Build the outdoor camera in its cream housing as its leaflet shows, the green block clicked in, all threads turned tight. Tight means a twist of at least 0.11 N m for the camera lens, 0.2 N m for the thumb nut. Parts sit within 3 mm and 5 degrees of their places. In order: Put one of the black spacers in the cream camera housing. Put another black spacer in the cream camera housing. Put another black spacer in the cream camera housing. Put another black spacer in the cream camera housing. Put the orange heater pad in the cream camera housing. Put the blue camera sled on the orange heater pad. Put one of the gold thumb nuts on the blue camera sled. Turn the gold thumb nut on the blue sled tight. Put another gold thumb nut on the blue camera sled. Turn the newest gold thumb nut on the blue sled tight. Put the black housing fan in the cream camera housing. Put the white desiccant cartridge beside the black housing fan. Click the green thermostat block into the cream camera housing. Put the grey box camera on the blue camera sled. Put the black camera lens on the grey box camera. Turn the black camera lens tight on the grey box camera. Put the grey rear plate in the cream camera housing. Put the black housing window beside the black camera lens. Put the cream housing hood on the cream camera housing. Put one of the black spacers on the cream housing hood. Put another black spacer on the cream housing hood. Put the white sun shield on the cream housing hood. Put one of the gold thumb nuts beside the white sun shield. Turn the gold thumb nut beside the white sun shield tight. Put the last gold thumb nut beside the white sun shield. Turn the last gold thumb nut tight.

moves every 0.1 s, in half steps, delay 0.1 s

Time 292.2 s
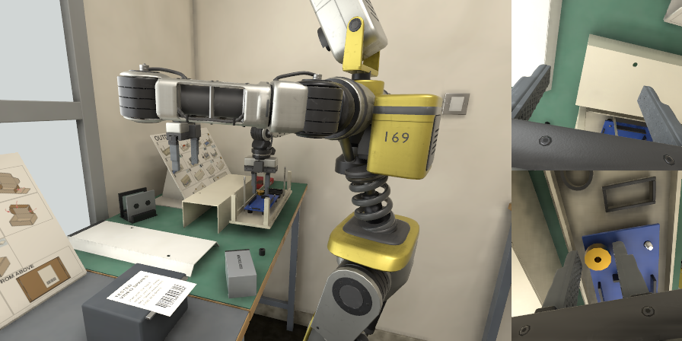C514 R505577479500600500599500486033e558512526 L448546444500600500530500595092e451498372

R501500498500378500500
R501500498500378500500
R500500500500378500500
R500500500500378500500
R500500500500380500500
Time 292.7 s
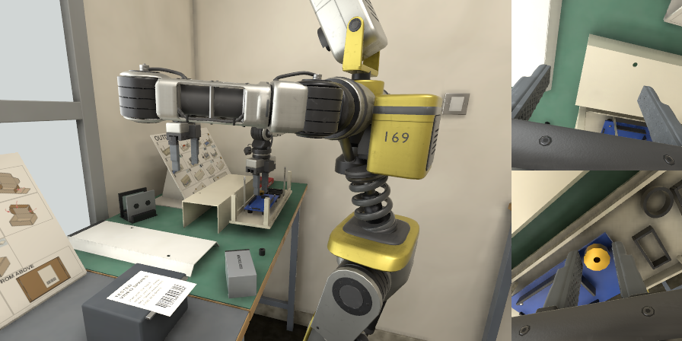C514 R505577479500600500556500583032e558509526 L448546444500600500530500595092e451498372

R500500500500380500500e494486498
R500500500500378500500
R500500500500378500500
R500500500500378500500
R500500500500378500500
